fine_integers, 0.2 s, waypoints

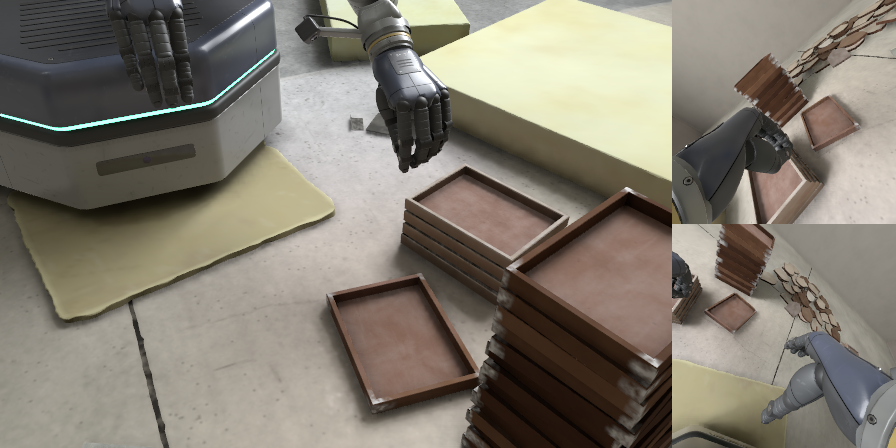R 359 46 276, 0 0 -100, 100 0 0, 96, tips 15 -12 123, 21 106 124, 4 106 125, -13 107 122, -28 104 102. L 456 309 149, 31 -1 -95, -95 2 -31, 0, tips 15 -45 122, 20 -53 125, 4 -49 124, -12 -48 120, -27 -53 109. Camera 1080 -27 608, -73 28 -63, 36 93 -1
35868,4557,27629,-22212,-22205,44,9600,1492,-1201,12307,2113,10562,12425,393,10631,12533,-1256,10666,12164,-2816,10434,10224,45621,30905,14892,-20324,20805,-3349,0,1514,-4503,12165,2040,-5282,12510,414,-4882,12395,-1174,-4753,12048,-2729,-5292,10920

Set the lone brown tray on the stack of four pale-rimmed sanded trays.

35852,4530,27634,-22215,-22208,23,9600,1492,-1200,12307,2112,10562,12425,393,10631,12533,-1256,10666,12164,-2816,10434,10224,47469,29238,14180,-20290,20831,-3332,895,1502,-3017,12274,2181,-6573,12606,397,-6185,12493,-1274,-6178,12150,-2833,-6617,11018
